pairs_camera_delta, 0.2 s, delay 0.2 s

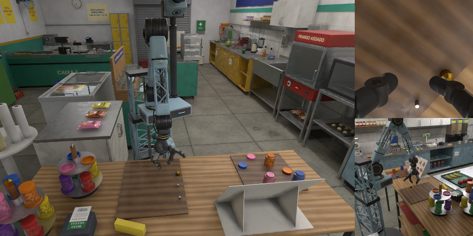R -76 264 1221, 0 89 45, 78 -28 56, 43, tips 0 -34 176, 30 125 157, 0 32 178, -30 125 157. Base. Camera 899, 0 -89 -45

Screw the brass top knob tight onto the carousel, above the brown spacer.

position x=+74 y=+17 z=+31 rotation rx=+0.0 ry=+0.1 rz=-0.4 thumb thumb_x=+0 thumb_y=+0 thumb_z=+0 index index_x=+0 index_y=+0 index_z=+0 middle middle_x=+0 middle_y=-1 middle_z=+0 ring ring_x=+0 ring_y=+0 ring_z=+0
